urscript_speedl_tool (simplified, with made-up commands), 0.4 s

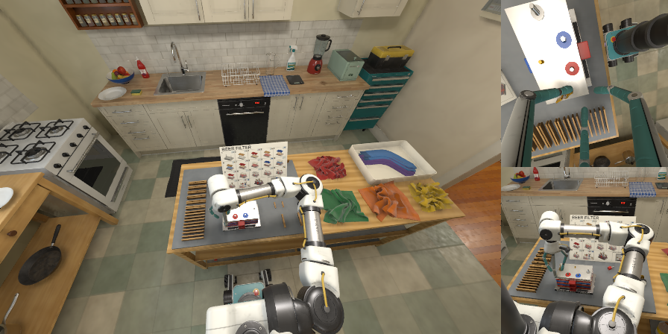R -143 857 318, -6 100 -6, -61 -9 -79, 49, tips 0 -34 200, 25 14 200, -25 15 200. Base. Camera 1004, 0 80 61, 100 0 0

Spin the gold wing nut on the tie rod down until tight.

speedl(in_tool([-0.059, -0.013, -0.001, -0.01, 0.05, -0.54]), a=5)
rq_move(189)
set_thumb([0.000, 0.005, -0.003])
set_index([0.000, 0.000, 0.000])
set_middle([0.000, 0.000, 0.000])
set_base([0.000, 0.000, 0.000])
